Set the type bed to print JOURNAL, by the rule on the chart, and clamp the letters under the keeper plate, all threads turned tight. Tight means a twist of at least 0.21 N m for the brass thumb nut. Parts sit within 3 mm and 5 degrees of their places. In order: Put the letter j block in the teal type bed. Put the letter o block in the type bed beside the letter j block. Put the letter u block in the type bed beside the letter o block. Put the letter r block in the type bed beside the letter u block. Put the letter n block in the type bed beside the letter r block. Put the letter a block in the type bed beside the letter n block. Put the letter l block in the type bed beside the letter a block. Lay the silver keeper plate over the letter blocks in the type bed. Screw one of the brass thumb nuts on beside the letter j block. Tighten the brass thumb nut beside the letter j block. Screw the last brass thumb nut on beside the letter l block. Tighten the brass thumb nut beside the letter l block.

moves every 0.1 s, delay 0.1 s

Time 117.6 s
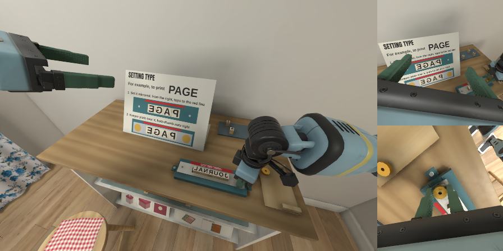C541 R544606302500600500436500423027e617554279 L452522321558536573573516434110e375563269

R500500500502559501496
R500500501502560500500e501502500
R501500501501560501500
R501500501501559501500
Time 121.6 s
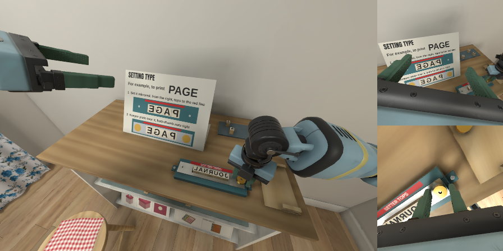C541 R545606302500600501586500449035e616561278 L453522321558536573573516434110e375563269

R500500500498441500500
R500500500499441500500e502493500
R501500500499441499500
R500500500499440499500
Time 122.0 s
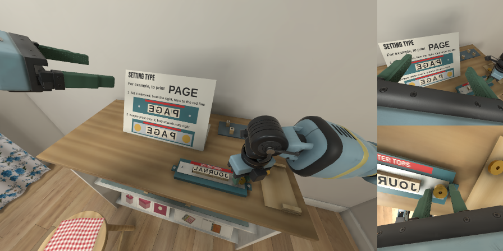C541 R544606302500600500590500544035e616559278 L452522321558536573573516434110e375563269

R500500500498440499500
R500500500498441500500
R500500500499441500500
R501500500499441500500e502495499
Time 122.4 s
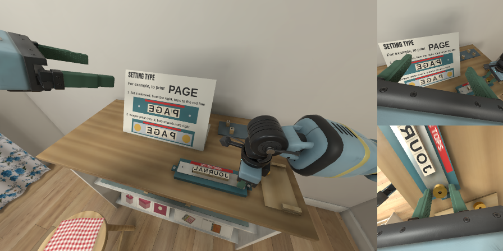C541 R544606302500600500533500594035e617558278 L452522321558536573573516434110e375563269

R501500500499440499500
R500500500499440499500
R499500500498441499500
R500500500498441499500e500494501
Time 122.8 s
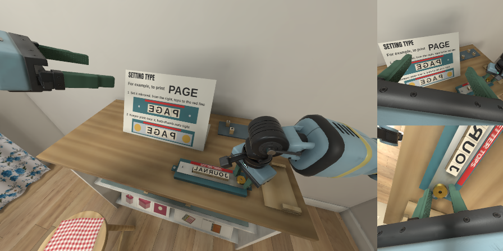C541 R545606302500600501447500585035e617557278 L453522321558536573573516434110e375563269

R500500500499441499500
R501500500499440500500
R500500500498440500500
R500500500498441499500
